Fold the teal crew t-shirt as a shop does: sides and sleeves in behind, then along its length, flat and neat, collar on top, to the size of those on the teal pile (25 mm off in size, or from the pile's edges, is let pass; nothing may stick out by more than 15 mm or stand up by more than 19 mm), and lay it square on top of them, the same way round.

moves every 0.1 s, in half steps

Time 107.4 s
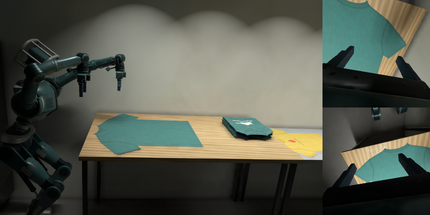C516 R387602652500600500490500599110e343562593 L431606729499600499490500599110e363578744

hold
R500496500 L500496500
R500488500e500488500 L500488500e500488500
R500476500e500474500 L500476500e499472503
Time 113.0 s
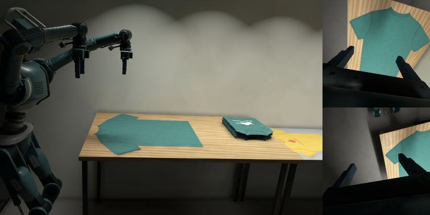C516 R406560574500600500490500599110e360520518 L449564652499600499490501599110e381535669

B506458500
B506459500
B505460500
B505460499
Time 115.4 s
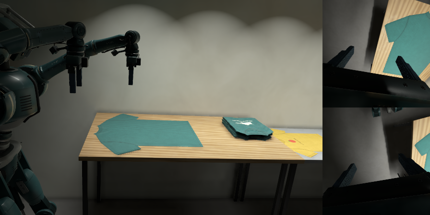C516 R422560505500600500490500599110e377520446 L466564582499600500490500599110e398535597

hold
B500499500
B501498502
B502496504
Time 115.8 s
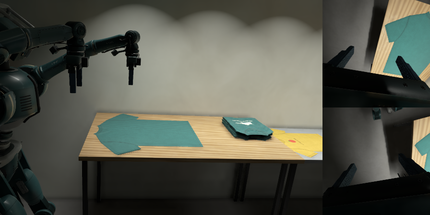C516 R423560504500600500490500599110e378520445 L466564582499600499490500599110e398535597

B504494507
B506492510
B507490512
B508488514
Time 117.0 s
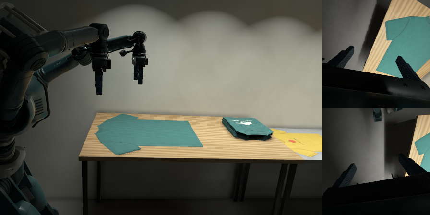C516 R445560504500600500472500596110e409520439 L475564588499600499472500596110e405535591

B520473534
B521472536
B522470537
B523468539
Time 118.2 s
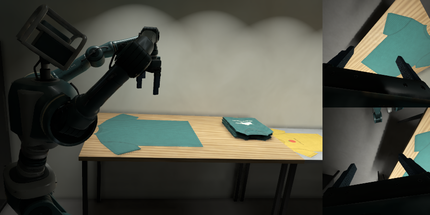C516 R492560518500600500439500579110e482520443 L489564606500600499439501579110e422535584

B529460550
B530460550
B531460550
B530460551
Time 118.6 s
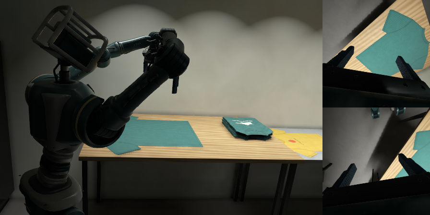C516 R509560528500600500428500569110e509520452 L493564614500600499428501569110e430535582

B530460551
B530460551
B531459551
B531459552
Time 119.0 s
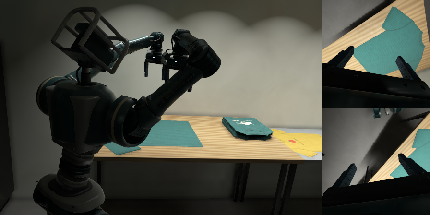C516 R524560540500600500418500558110e536520466 L495564624500600499418501558110e437535582

B531460551
B530460551
B529461550
B529461549
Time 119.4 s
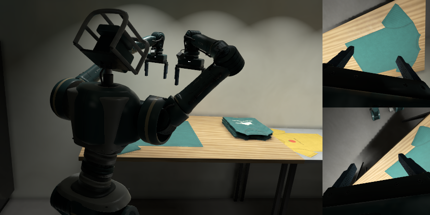C516 R537560555500600500411500545110e560520483 L495564633500600499411501545110e445535584

B529461548
B529462548
B528463547
B527464546
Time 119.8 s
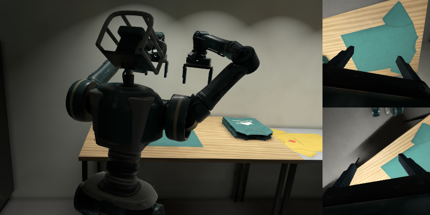C516 R547560570500600500405500532110e580520503 L495564642500600499405501532110e452535586

B526465545
L500500500 B525466543
B524467541
B524468540
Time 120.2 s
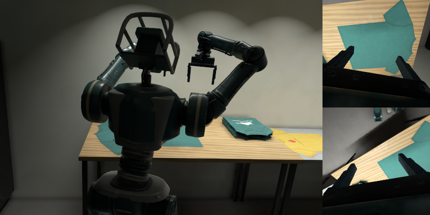C516 R554560585500600500402500520110e596520522 L494564649500600499402500520110e458535588

B523469539
B522470537
B521472535
B519473533
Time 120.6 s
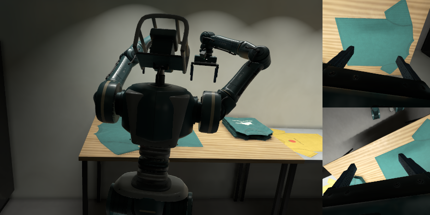C516 R559560598500600500400500509110e607520541 L492564656500600499400500509110e463535592

B518475531
B517477530
B516479528
B514480525
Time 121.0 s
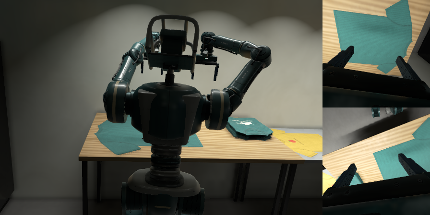C516 R561560609500600500400500500110e614520557 L489564661500600499400501500110e466535594

B513481523
B512483520
B510485518
B509487516
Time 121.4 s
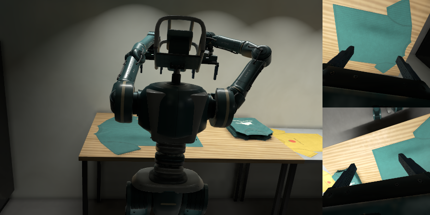C516 R563560617500600500400500495110e619520568 L488564664501600499400500495110e469535596

B508489514
B506491511
B505493508
B503495506
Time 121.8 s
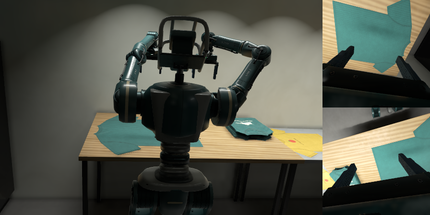C516 R563560621500600500400500492110e621520574 L487564666501600499400500491110e470535598

B502497504
hold
hold
R502512506503500501493 L493514494503500501493
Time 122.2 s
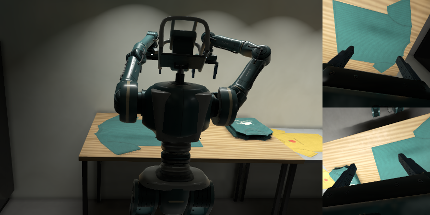C516 R563560621500600500400500491110e622520576 L487564666500600499400500491110e471535598

R504526509504500500482 L490528485504500500482e429458472
R508536514506500500500e517520511 L484540474506500500500e409462469
R507544519509500501483e521524511 L481550469508500499480e405478471
R511554522509498501500e525532514 L479558463509498501500e400492470
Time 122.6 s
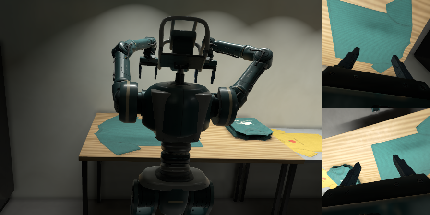C516 R565568625499600505400500491080e625524577 L483573660500600505400500491080e453528592

R511560523511498500485e528538517 L478564459511500500484e407502472
R512562525511500502500 L478566459511500502500e419502469
R512560525511500502486 L477568457511500502486e432500469
R513558523511500502500 L479566457509500501500e443502469
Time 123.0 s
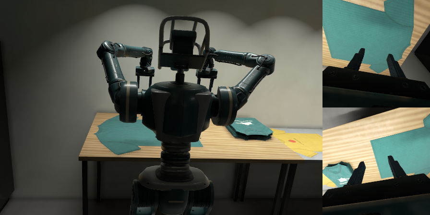C516 R568581630499599513400500490057e630530580 L478588651498599514400500490058e436528585

R511556522511500500491 L478562461508500499492e452504471
R510550520509500501500 L481554467509500501500e457510478
R508540516507498502500 L484546470507500502500e459518488
R506526510504498500500 L489532478504500500500e470520495
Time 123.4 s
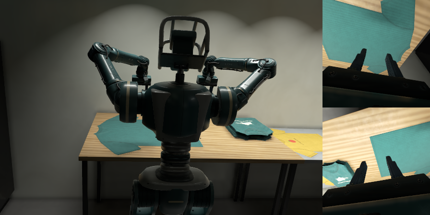C516 R570591633498598519401500489051e633535581 L475598644498598520401500490050e426530581

R502512506
hold
L500500500
hold
R500510500 L495510493498500501500
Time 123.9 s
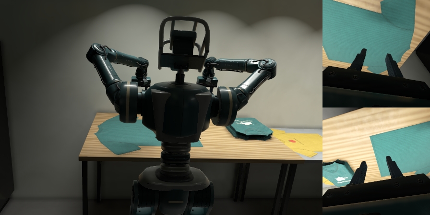C516 R570592634498598519401500489051e633536581 L474599644498598520401500490050e424532580

R500526504 L490524485
R500542506497502499500 L486538475496500500500
R498552507496502500500 L483546468495500498500e469528497
R499560509494500500500e499524524 L481554462496500500500e462536496
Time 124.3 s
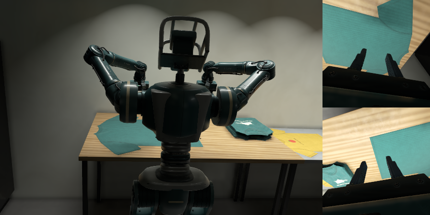C516 R569600635498598518400500490051e633538584 L472606639498598517401500490050e420535579

R500564511494500500500e501536530 L478558459494500500500e467532492
R500570511496500500500 L479562457493500498500e467536492
R500574511496500500500 L477566453493500498500e462546491
R497576510493500498500 L475570452494500500500e462550491
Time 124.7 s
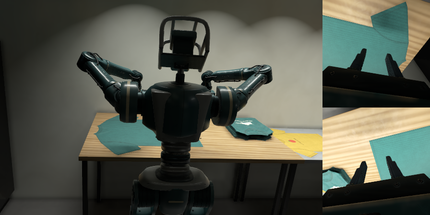C516 R570615637499599514401500490051e632544589 L467619630499599513401500490050e412543578

R498578511493500498500e493542533 L475570452494500500500e461556487
R500580511494500500500e495552532 L474572450493500498500e462556485
R501580513494500500500 L474572450493500498500e462560480
R498576511496500500500 L474570450493500498500e469554480
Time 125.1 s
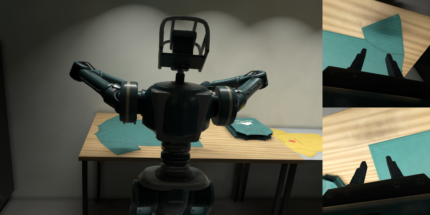C516 R569632639499600508401500490051e630553596 L462635620499600509401500490050e404555574

R498576511496500500500 L475568452494500500500e473556480
R498574511494500500500e486542525 L476566454494500500500e474552478
R500572511494500500500e490552523 L478564455493500498500e478548476
R499566509496500500500e488546520 L480560459493500498500e478546476
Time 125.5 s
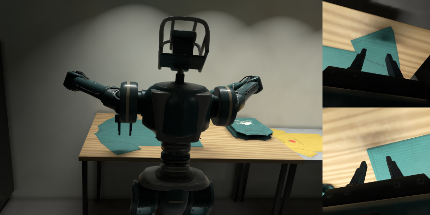C516 R569647641499600504401500490051e627562602 L457649610500600504401500490050e399566570

R499560509496500500500 L481554462496500500500e482538477
R498552507496500500500 L482546466496500500500
R500544506497500499500 L484540470
R501530504 L489528478498500501500e492520486
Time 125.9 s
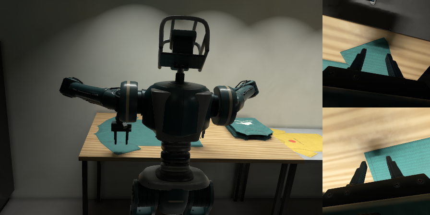C516 R569659643500600500401500490051e624568606 L453659602500600501401500490050e396573565

R501514502500500500500 L496512491498500501500
hold
hold
R500500500 L500502500
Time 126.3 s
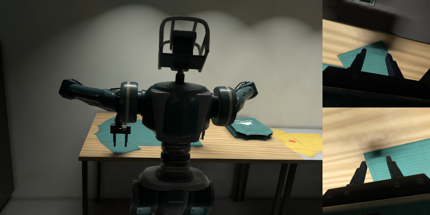C516 R569661643500600500401500490051e623569606 L452661601500600500401500490050e395574565

R500506500 L498508501
R499514498 L496516501
R499522498 L496520501
R499524498 L494524502
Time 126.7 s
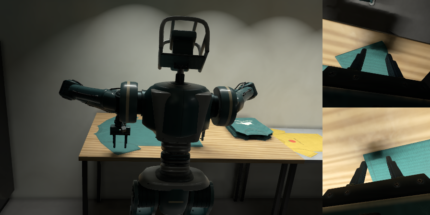C516 R569663643500600500401500490051e623570606 L452663602500600500401500490050e396575565

R499526498 L495526504
R501526497 L495526504
R502522499 L496522501
R500516500 L496518501
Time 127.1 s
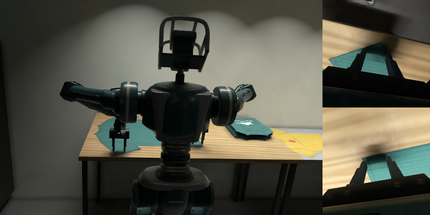C516 R569669643500600500401500490051e622573607 L451669602500600500401500490050e396577567

R498510501
R500504500 Le498510494
R500500500
hold
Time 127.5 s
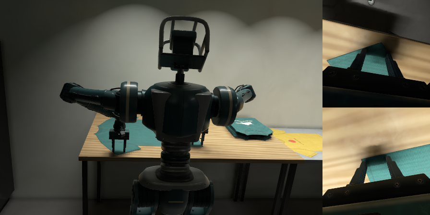C516 R569670643500600500401500490051e622574607 L450670602500600500401500490050e396579566

L501502502
R500504500 L501506502
R500508500 L500508500
R500508500 L500506500
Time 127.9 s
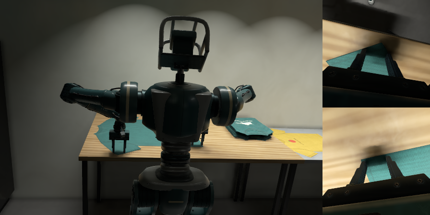C516 R569671642500600500401500490051e622574607 L451671602500600500401500490050e396579566

hold
hold
hold
R500502500 L500504500
R500504500 L500508500
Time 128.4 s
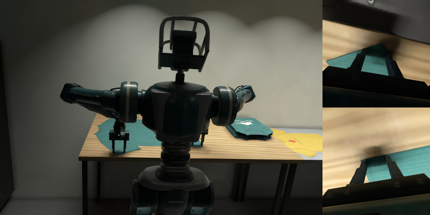C516 R569671642500600500401500490051e621575608 L451671602500600500401500490050e396579566

R500504500
hold
hold
hold
R501504502
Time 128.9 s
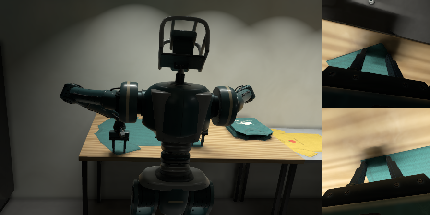C516 R569672642500600500401500490051e621575608 L451671602500600500401500490050e396579566

R501506502
hold
hold
R500504500500500500494 L498508501500500500494
hold
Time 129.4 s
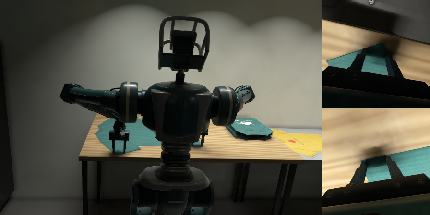C516 R569672642500600501401500490048e621575608 L451671602501600500401501490050e396579566

hold
hold
R500502500498500501496 L499508498499500503496
hold
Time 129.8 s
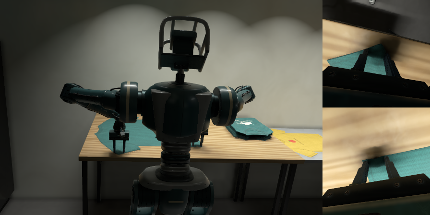C516 R569672642500600500401500490041e621575608 L451671603501600500401501490041e396580566

R500504500
hold
R500504500500500500496 L497508497498500501496
hold
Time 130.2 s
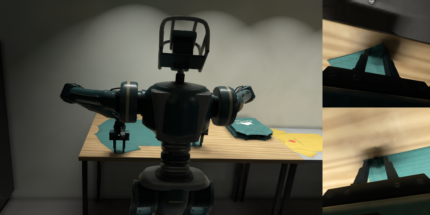C516 R569672642500600500401500490037e621575608 L451671603501600500401501490037e396580567

hold
hold
R500504500500500500495 L497508497501500502495
hold
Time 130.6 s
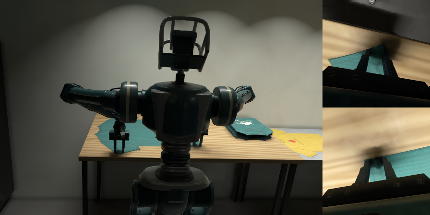C516 R569672642500600501401500490033e621575608 L451671603501600501401501490032e396580566

hold
hold
R500504500498500501496 L497508497498500501496
hold
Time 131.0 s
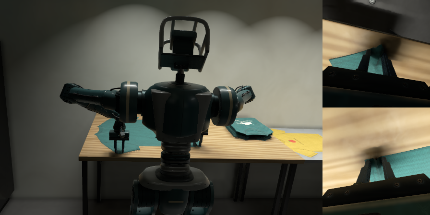C516 R569672643500600500401500490029e621575608 L451671603501600501401501490029e396580566

hold
hold
R500504500500500500495 L497508499499500503495
hold
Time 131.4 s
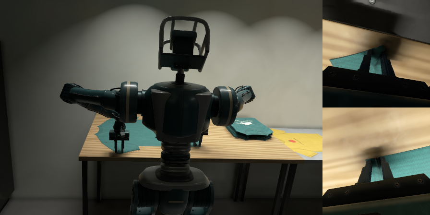C516 R569672643500600500401500490024e621575608 L451671603501600501401501490024e396580566

hold
hold
R500504500500500500496 L497508497498500501496
hold
hold
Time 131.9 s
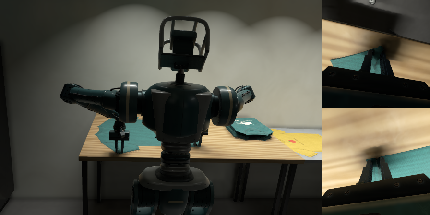C516 R569672643500600501401500490021e621575608 L451671603501600501401501490021e396580566

hold
R500504500498500501495 L495508498499500503495
hold
hold
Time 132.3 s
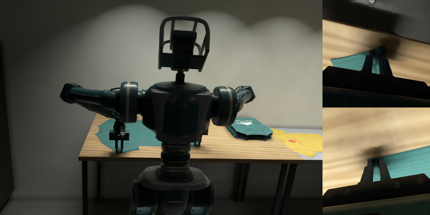C516 R569672643500600500401500490016e621575608 L451671603501600501401501490016e396580566

hold
R500504500500500500496 L497508499499500503496
hold
hold
hold
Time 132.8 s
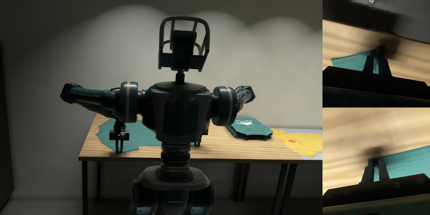C516 R569672643500600500401500490013e621575608 L451671603500600500400500490012e396580567

R500504500499500498496 L497508497498500501496
hold
L495508498
hold
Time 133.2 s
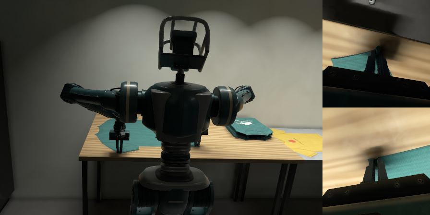C516 R569672643500600500401500490008e621575608 L451671603501600500400501490008e396580567

R500504500500500500497 L495508498499500503497
hold
L497508499500500500503
R502504499
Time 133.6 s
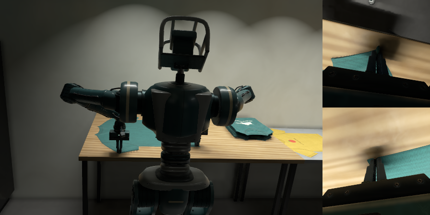C516 R569672643500600501401500490005e621575608 L451671603501600500400501490005e396580566

L497508497499500503495
R502504499498500501490 L497508499499500503500
hold
hold
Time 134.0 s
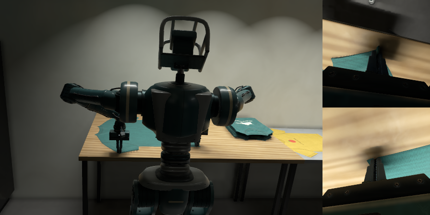C516 R569672643500600500401500489004e621575608 L451671603500600500400500490004e396580567

hold
hold
R501498497 L497500497
R501492497 L496494495
R501488497 L498488494
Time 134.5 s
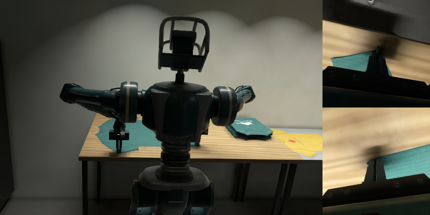C516 R569671642500600500401500490004e622575607 L450670602500600500400500490004e396579566

R502484495 L500484494
R503486486 L501486487
R502488478 L502488478
R502490473e515500490 L502490473
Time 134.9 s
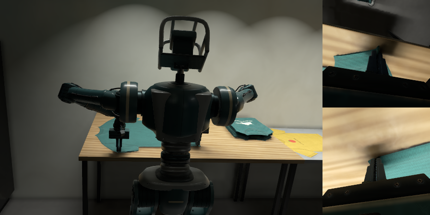C516 R569668639500600500401500490004e624573606 L451667599500600500400500490004e395579563

R502490473e520506486 L502490473
R504496471 L504496471
R505500468 L502500467
R504500466 L503500464
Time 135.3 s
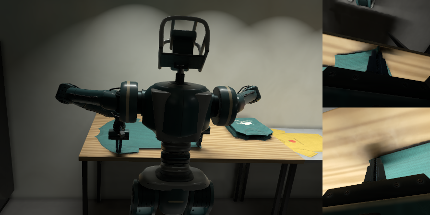C516 R570667632500600500401500490004e627574603 L451666592500600500400500490004e393578560

R503500464 L504500462e492514475
R503500464 L503500464e492514473
R503500464 L501500465e493506477
R503502464 L503500464
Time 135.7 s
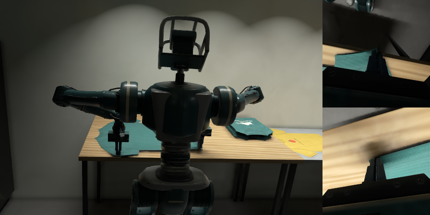C516 R570667625500600500401500490004e630574601 L452666585500600500400500490004e392580554

R503502464e516512487 L505500464
R505502464e522520481 L503500464
R505500468 L502500467
R503500480 L502502478
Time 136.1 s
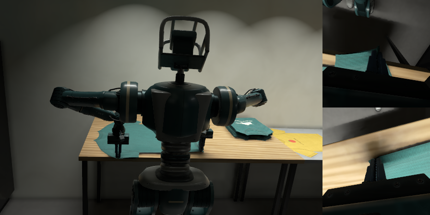C516 R571667618500600500401500490004e634576597 L453666578500600500400500490004e391581550

hold
hold
hold
hold
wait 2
